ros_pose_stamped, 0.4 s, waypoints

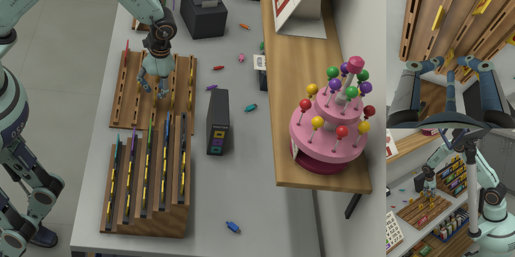R 411 233 909, 0 1 -100, 96 29 0, 30, tips 0 -23 146, 20 12 146, -19 12 147. Base. Camera 804 -989 2132, -14 67 -73, 94 32 11
pose: {position: {x: 0.4110, y: 0.2335, z: 0.9087}, orientation: {x: -0.595, y: -0.804, z: -0.004, w: 0.003}}
gripper: {position: 0.0302}
thumb: {thumb_x: 0.0000, thumb_y: -0.0232, thumb_z: 0.1465}
index: {index_x: 0.0201, index_y: 0.0118, index_z: 0.1463}
middle: {middle_x: -0.0195, middle_y: 0.0119, middle_z: 0.1467}
base: {forward: 0.0000, left: 0.0000, turn_left: 0.000}

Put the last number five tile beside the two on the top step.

pose: {position: {x: 0.4110, y: 0.2324, z: 0.8862}, orientation: {x: -0.595, y: -0.804, z: -0.004, w: -0.002}}
gripper: {position: 0.0146}
thumb: {thumb_x: 0.0000, thumb_y: -0.0142, thumb_z: 0.1465}
index: {index_x: 0.0134, index_y: 0.0084, index_z: 0.1463}
middle: {middle_x: -0.0117, middle_y: 0.0068, middle_z: 0.1468}
